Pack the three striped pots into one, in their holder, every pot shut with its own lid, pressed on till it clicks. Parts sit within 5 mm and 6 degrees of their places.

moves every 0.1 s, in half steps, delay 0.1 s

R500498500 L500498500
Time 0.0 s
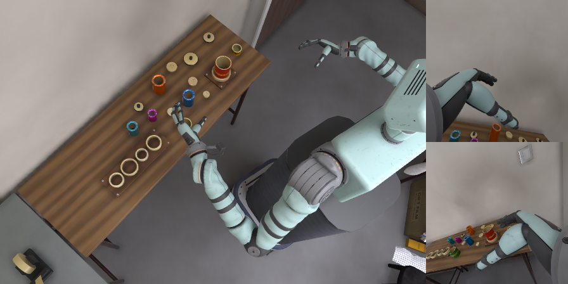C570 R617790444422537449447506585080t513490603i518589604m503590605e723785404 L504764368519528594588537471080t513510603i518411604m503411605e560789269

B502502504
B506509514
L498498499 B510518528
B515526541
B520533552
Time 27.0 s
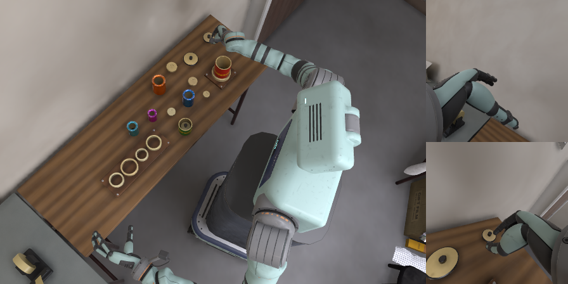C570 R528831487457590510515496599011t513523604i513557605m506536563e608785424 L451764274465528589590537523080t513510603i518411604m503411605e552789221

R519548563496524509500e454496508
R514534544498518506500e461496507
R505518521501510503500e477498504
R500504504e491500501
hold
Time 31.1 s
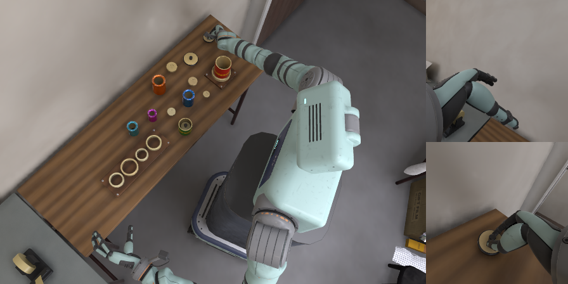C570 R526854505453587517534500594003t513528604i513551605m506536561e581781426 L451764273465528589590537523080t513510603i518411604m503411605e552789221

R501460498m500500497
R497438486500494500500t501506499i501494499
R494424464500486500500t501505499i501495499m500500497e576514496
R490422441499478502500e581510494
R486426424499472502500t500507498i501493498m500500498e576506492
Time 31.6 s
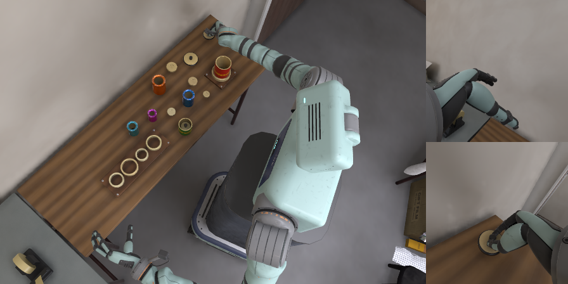C570 R524840500452587514528500596003t513528604i513552605m506536557e598785426 L451764274465528589590537523080t513510603i518411604m503411605e552789221

R483434415500468500500t500508497i501492497m500500498e565502492
R481442408500466500500t500509497i501491497e556500493
R478452404499466502500t501509497m500501498e547498494
R478466400499466502500e537498493
R477478397498466499500
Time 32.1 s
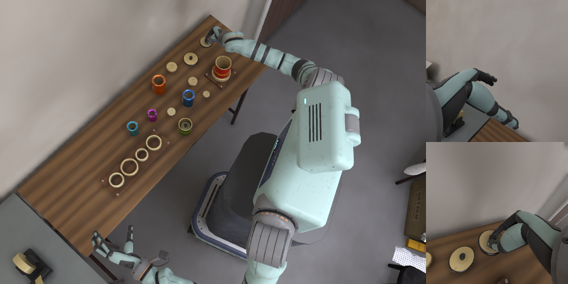C570 R519825475450587500498499600003t513528604i513551605m506537554e612785423 L451764274465528589590537523080t513510603i518411604m503411605e552789221

R477486395498466499500
R478494393499466502500
R476498393499466502500e512504492
R476498393497466501500
R475498395497468501500
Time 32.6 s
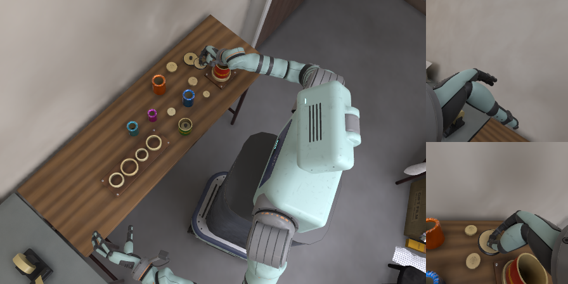C570 R513823445453587484467499595003t513528604i513551605m506537553e616787420 L451764273465528589590537523080t513510603i518411604m503411605e552789221

R475498395498468499500
R475498395500468500500e489506496
R475500395499468502500e484506496
R475502395497466501500e479510492
R477508397498466499500e476512491
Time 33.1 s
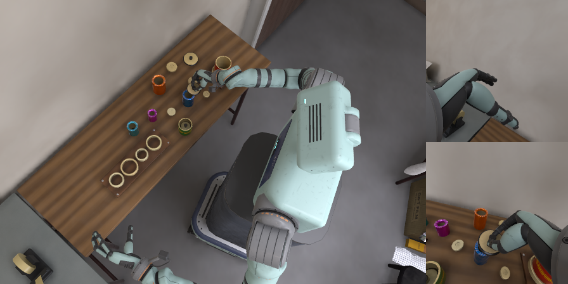C570 R507823415459587471441499581003t513528604i513551605m506537553e612790417 L451764273465528589590537523080t513510603i518411604m503411605e552789221

R478518400498466499500e472512489
R480526416498472499500e476510491
R488528442500478500500
R494522466499486502500
R499510487t501507498i501493498m500500499
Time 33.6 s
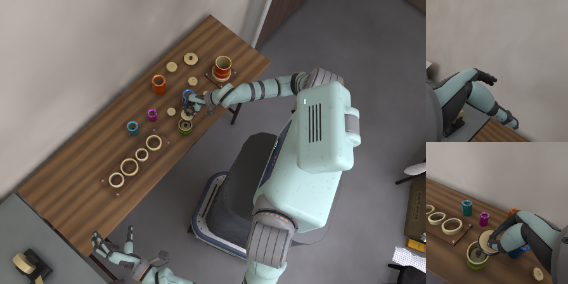C570 R502829393469587462422500563003t513528604i513551605m506537553e607792414 L451764273465528589590537523080t513510603i518411604m503411605e552789221

R501500498498498499500t501504499i501496499m499500500
Rt501503499i500497499m500500501
Rm500500503
hold
R500498500
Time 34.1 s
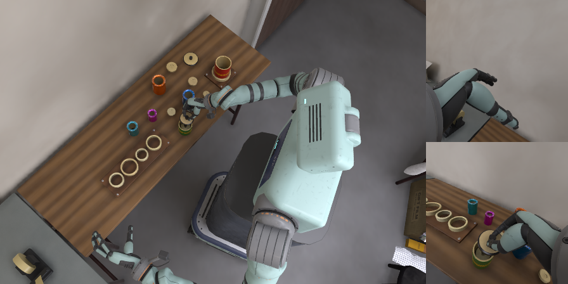C570 R502830392469586460421500562004t513528604i513552605m506537554e606792414 L451764273465528589590537523080t513510603i518411604m503411605e552789221

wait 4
R501498503
hold
hold
hold
R498514493502500501500
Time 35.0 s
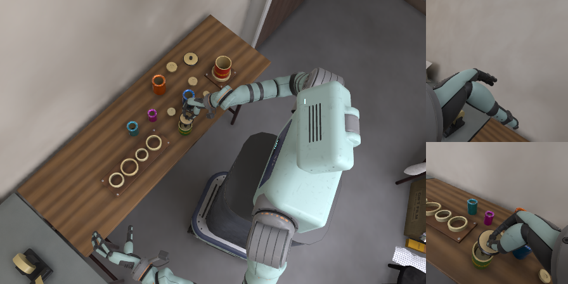C570 R502830392469586460421500562004t514528604i513552605m506537556e606792414 L451764273465528589590537523080t513510603i518411604m503411605e552789221

R496528488504500501500
R497530490
R498528495502500501500
R501526498
R501520498
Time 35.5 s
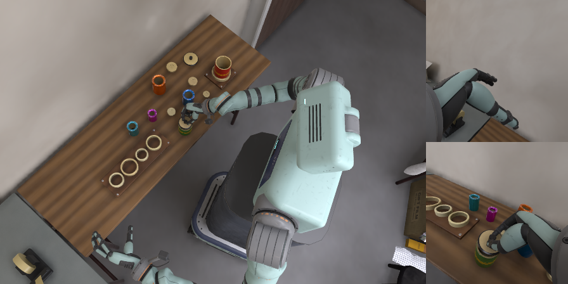C570 R501839390469587462421499562004t514528604i513552605m506537556e605795410 L451764273465528589590537523080t513510603i518411604m503411605e552789221

R500514500
R500514500
R500516500i501496499m500499501
R501520498t499505499i501495499
R498520499t499506499i501494499m500500499
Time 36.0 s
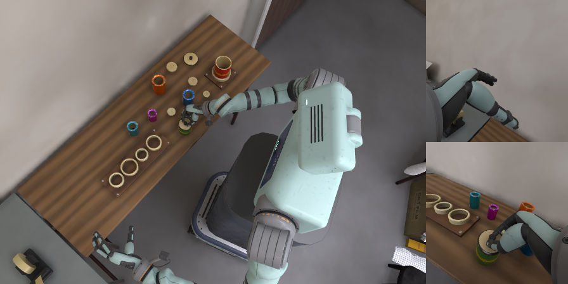C570 R501841390468587462421498562003t515528604i514552605m506537556e605795409 L452764273465528589590537523080t513510603i518411604m503411605e552789221

R498520499t499507498i501493498
Rt499508498i501492498m500500498
Rt499509498i501491497m500501498
R498518499t499507498i500493498
R500508500t500502499i500498499m500500501
R500498500501500496500t500499500i500501500
R500494500507500494500t500498500i500501500
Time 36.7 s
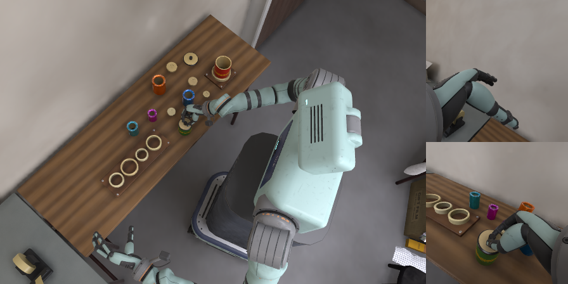C570 R501840390469587463421498562004t515528604i514552605m506537555e605795409 L451764273465528589590537523080t513510603i518411604m503411605e552789221

R498494499511500489500t500497500i500502500
R499492497516500487500t500497500i500503500e476502495
R499492497521500484500t500497500i500503500e474504490
R499494497522502481500i500503500m500500502e470508482
R497496497522502481500t499497500m500499504
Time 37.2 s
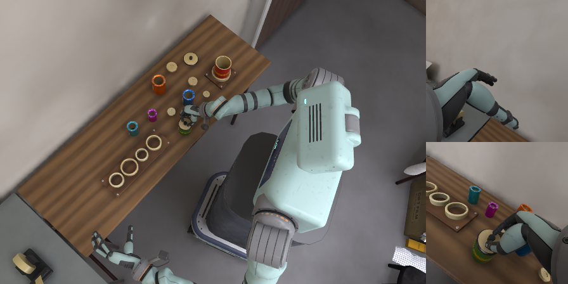C570 R501840390481596477421499562010t515524604i514556605m506537556e599796407 L451764273465528589590537523080t513510603i518411604m503411605e552789221

R495498496522500482500t498498500i499502500m500500505
R495498496522500482500m500500505
R497500497524500481500
R499500497522500482500
R499498497512500490500
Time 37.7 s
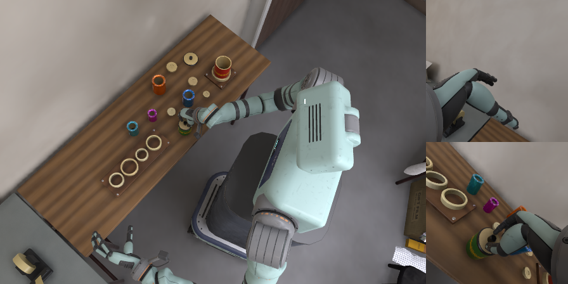C570 R500840390498600498421500562012t513522604i513558605m506537562e591799400 L451764273465528589590537523080t513510603i518411604m503411605e552789221

hold
hold
Rt500499500
hold
hold
R503500503t500501500i500498500
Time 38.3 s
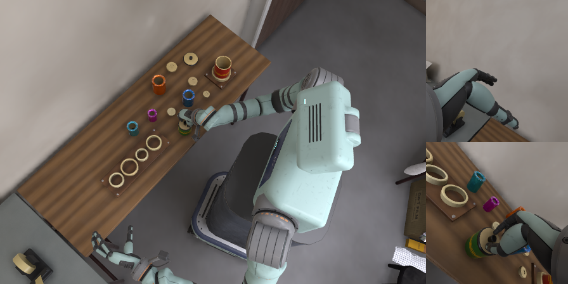C570 R500840389500600500421500562013t513521604i513558605m506537562e590799399 L451764273465528589590537523080t513510603i518411604m503411605e552789221

Rt500503500i500496500
hold
Rt500503500i500496500
Rt500503501i500495500
Ri500495500
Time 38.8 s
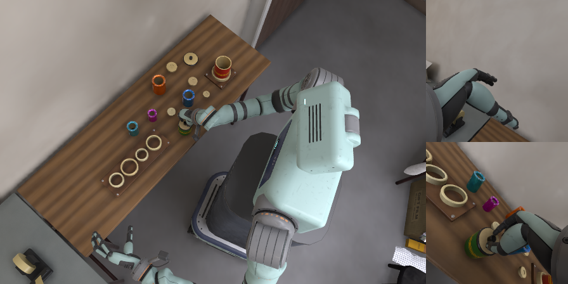C570 R500840390499600500421499562009t513525604i513555606m506537562e590799399 L451764273465528589590537523080t513510603i518411604m503411605e552789221

Rt499503501i500494500
R504496501t500499500i501493500
R502476501i501493500
R501450503500502500500t500504499i501497499e495502496
R511430517500508500500t500511498i501493497m500500499e500502494
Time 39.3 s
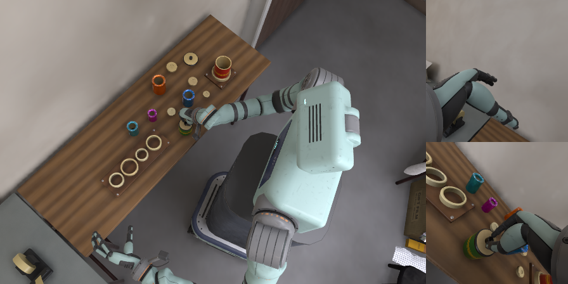C570 R500835390499600500422499562004t513525605i514547606m506537562e590799399 L451764273465528589590537523080t513510603i518411604m503411605e552789221

R521420536500512500500t501514497i502491496m500500497e506504489
R530418550500518500500t500501500i500499501m499500501e507504486
R535420560501524498500t500501501i500500502e503506480
R536422565501524498500t499501501i499499501m500500502
R534424568500526500500t500503500e486502491
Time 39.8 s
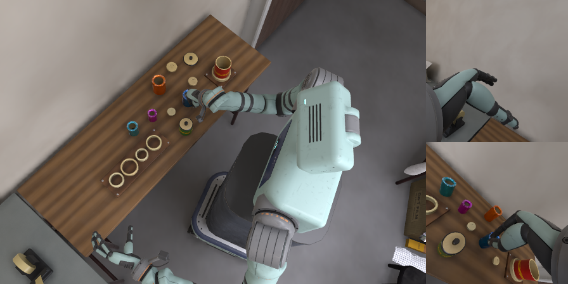C570 R508813403500600500434500575000t513532604i514544606m505537562e591800394 L451764273465528589590537523080t513510603i518411604m503411605e552789221

R528430579500528500500t500505500i500498499e478496509
R518442588501528498500t500504499i501494498e468492511
R511464596503528499500t501508497i502490496m500500497
R513486601503528499500t500504498i501494498
R534494596501528498500
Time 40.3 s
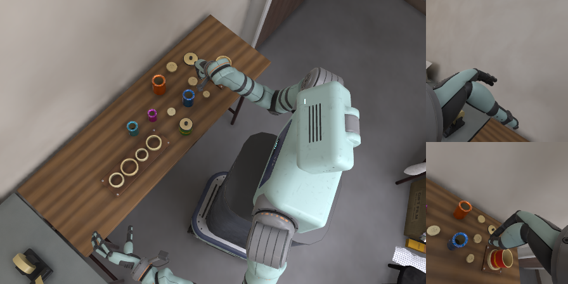C570 R513801428500600500455500589000t513534604i514542605m505537560e585798399 L451764273465528589590537523080t513510603i518411604m503411605e552789221

R560496585500528500500m500500497
R578500576502526501500t501503499i501496499
R582504571502524501500
R578512570502526501500
R568524568503526499500t500503499e552494522
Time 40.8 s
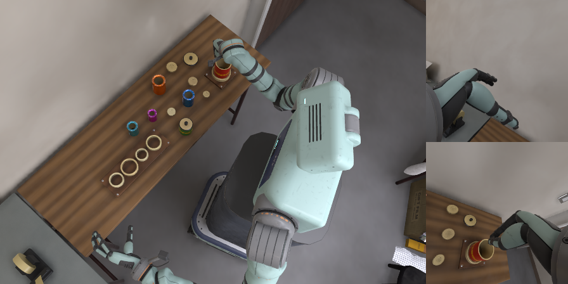C570 R532803449499600500479500598000t513533604i515542605m505537557e596798402 L451764273465528589590537523080t513510603i518411604m503411605e552789221

R545528555501520498500e542492524
R526526540501512498500e528494517
R513516522500506500500
hold
hold
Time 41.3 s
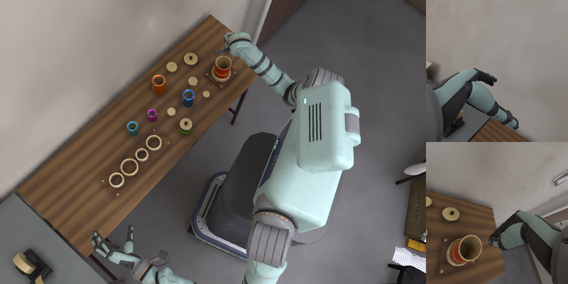C570 R539808458500600500489500599000t513533604i515542605m505537557e602797406 L451764274465528589590537523080t513510603i518411604m503411605e552789221

hold
Ri500497499
hold
hold
R481504482500492500500t500502499i500499500
R460508459500482500500t500496500i499506501m500500502
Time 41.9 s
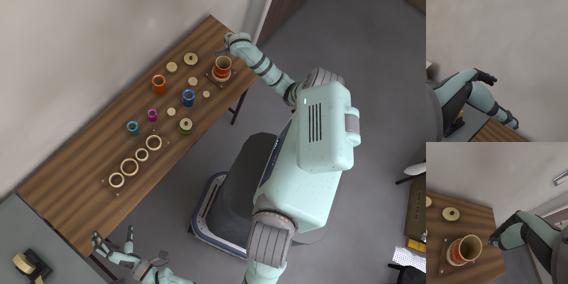C570 R538809456500600500487500599000t513533604i514542605m505537557e602797405 L451764274465528589590537523080t513510603i518411604m503411605e552789221

R443510442500474500500t500489500i498517502m500500504
R432512430500468500500t500488500i498519501m500500505e488500498
R431514423500464500500e489500502
R434516420500464500500i500507499e485500499
R437518417499464502500i500501499e484502496
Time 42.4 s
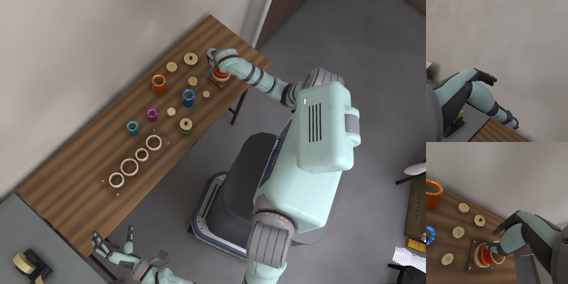C570 R520813437501600501458499591015t512521604i513559607m505537562e598798404 L451764273465528589590537523080t513510603i518411604m503411605e552789221

R441516412497462501500i500499499e484502496
R452518407497462501500e487502495
R461518404499464502500e492502493
R473520402499464502500t500501500
R480522399497464501500
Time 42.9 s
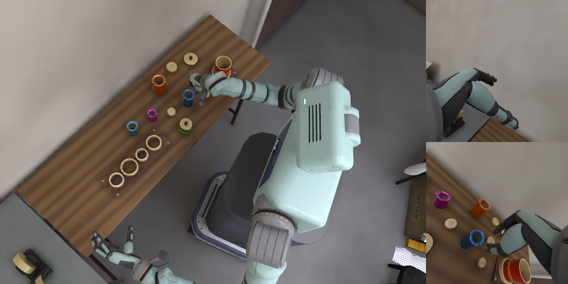C570 R507819411500600501429499571015t513520604i513558606m505537563e594798402 L451764273465528589590537523080t513510603i518411604m503411605e552789221

R481530403498464499500
R478536411498464499500e490498503
R478534434497472501500e488496510
R481530459497482501500
R490516481500490500500
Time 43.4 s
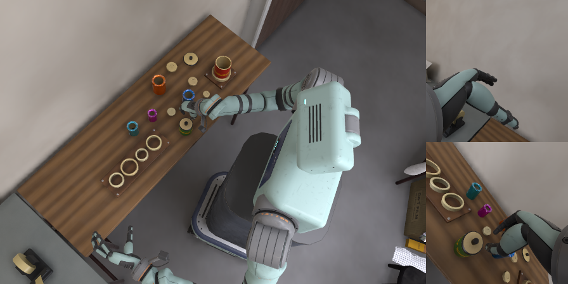C570 R501828390500600501413500549014t513521604i513558606m506537563e592798401 L451764273465528589590537523080t513510603i518411604m503411605e552789221

R498504495
R502498501497498501500
hold
hold
hold
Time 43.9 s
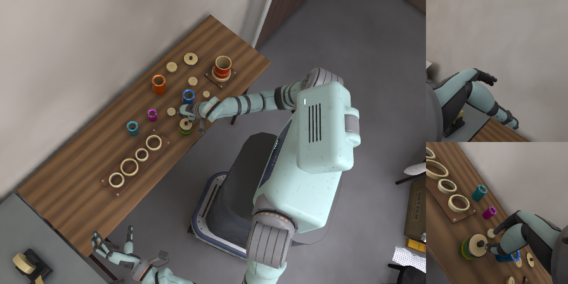C570 R501829389500600500412500547014t513521604i513558606m506537563e591798402 L451764273465528589590537523080t513510603i518411604m503411605e552789221

R502516501
R504534500
R504536500
R502532501
R502526501
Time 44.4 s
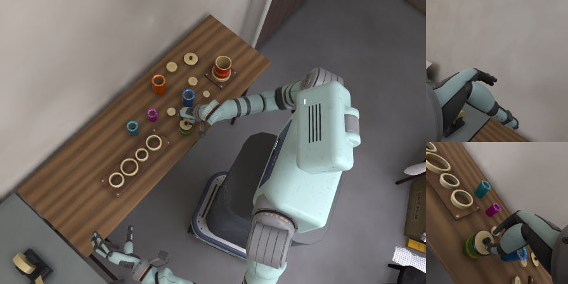C570 R501837389500600500412500547014t513521604i513558606m506537563e593798402 L451764273465528589590537523080t513510603i518411604m503411605e552789221

R502522501
R501512503
hold
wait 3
Rt500505500i500495500
hold
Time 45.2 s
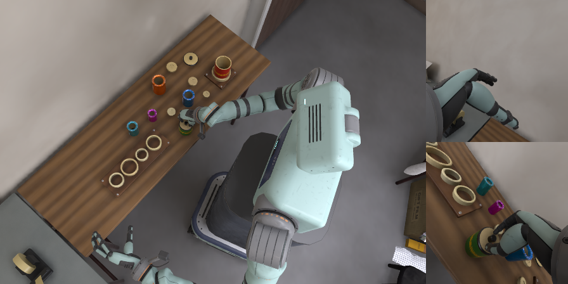C570 R501840389500600500412500547014t513521604i513558605m506537563e593798402 L451764273465528589590537523080t513510603i518411604m503411605e552789221

hold
Rt500504500i500494500
Rt500504500i501494500
Rt500499500i501493500
Ri501492499
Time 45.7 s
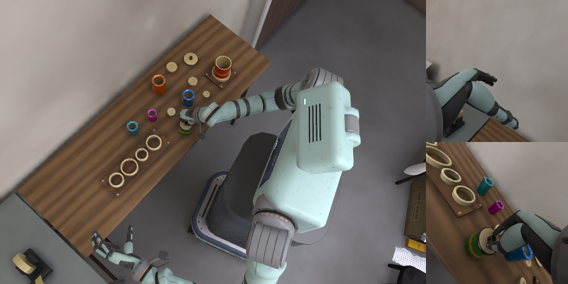C570 R501840389500600500412500547006t513526605i513553606m506537563e593798402 L451764273465528589590537523080t513510603i518411604m503411605e552789221

Ri501491499
Rt500504499i501495498
Rt501509498i501493497m500500498
Rt501514496i501490496m500500497
hold
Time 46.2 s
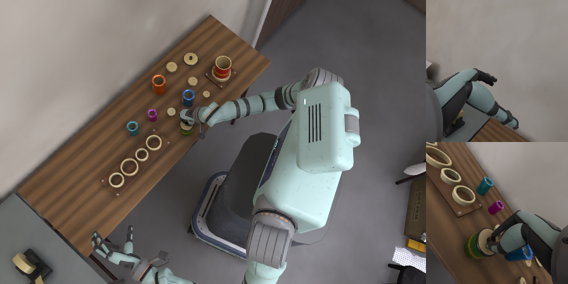C570 R501840389500600500412500547005t513525605i513548606m506537562e593798402 L451764273465528589590537523080t513510603i518411604m503411605e552789221

R502486501t501512497i502490497m500500497
R501462503t501510497m500500497e497498503
R507438511500506500500e497500501
R516422525500512500500
R525418541500520500500m500500497
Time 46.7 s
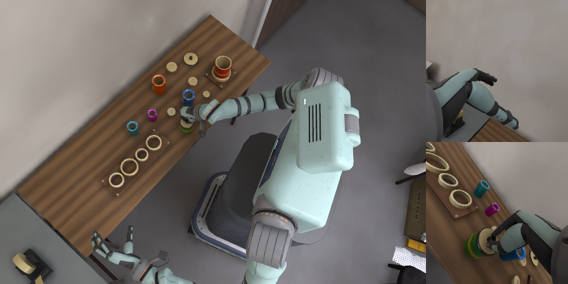C570 R502831391500600500413500550004t513526604i514549606m506537557e593798402 L451764273465528589590537523080t513510603i518411604m503411605e552789221

R533418555500526500500
R536420565501530498500
R534422568501530498500m500500498e489504479
R530428573501532498500e479502482
R523436581502534501500e468500488
